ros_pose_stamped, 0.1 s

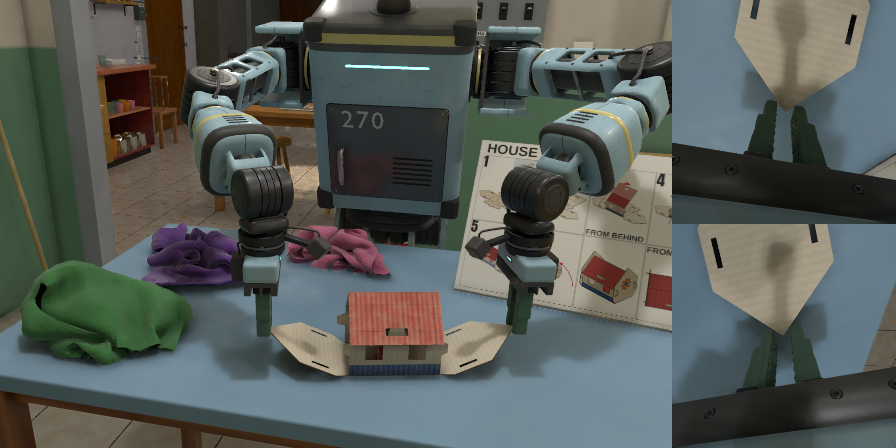R 606 -108 64, 0 0 -100, 97 26 0, 16. L 504 268 64, 0 0 -100, -96 -27 0, 16. Base. Camera 1328 152 490, -92 -19 -33, -21 98 2
right_pose: {position: {x: 0.6056, y: -0.1077, z: 0.0636}, orientation: {x: 0.608, y: 0.794, z: -0.001, w: 0.002}}
right_gripper: {position: 0.0160}
left_pose: {position: {x: 0.5036, y: 0.2683, z: 0.0639}, orientation: {x: -0.796, y: 0.606, z: 0.001, w: 0.001}}
left_gripper: {position: 0.0163}
base: {forward: 0.0000, left: 0.0000, turn_left: 0.000}

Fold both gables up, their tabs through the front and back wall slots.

right_pose: {position: {x: 0.6078, y: -0.1155, z: 0.0421}, orientation: {x: 0.608, y: 0.794, z: 0.001, w: -0.001}}
right_gripper: {position: 0.0158}
left_pose: {position: {x: 0.5009, y: 0.2761, z: 0.0423}, orientation: {x: -0.795, y: 0.607, z: -0.001, w: -0.002}}
left_gripper: {position: 0.0161}
